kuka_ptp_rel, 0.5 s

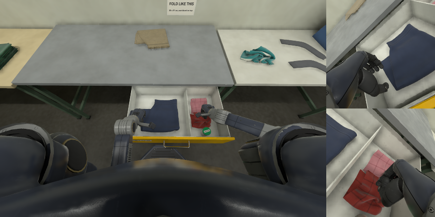R joints 79 63 -136 99 10 -39 73, 388 -276 761, -7 0 -100, 100 -1 -7, 0, tips 21 44 80, 17 48 125, 6 44 75, -10 40 66, -22 38 60. L joints 26 -33 -31 123 -13 -59 -5, 318 125 842, -3 0 -100, -100 7 3, 41, tips 15 -19 124, 21 -75 125, 4 -75 125, -13 -76 122, -27 -78 110. Torso joints 636. Base. Head 0 64. Camera 93 -2 1475, 44 0 -90, 0 -100 0

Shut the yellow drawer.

R: PTP_REL {A1 5.10, A2 10.39, A3 -1.09, A4 6.35, A5 5.01, A6 4.37, A7 -1.53}
L: PTP_REL {A1 -0.01, A2 -0.03, A3 0.03, A4 -0.03, A5 0.00, A6 0.07, A7 -0.01}
L: GRIP(41.6)
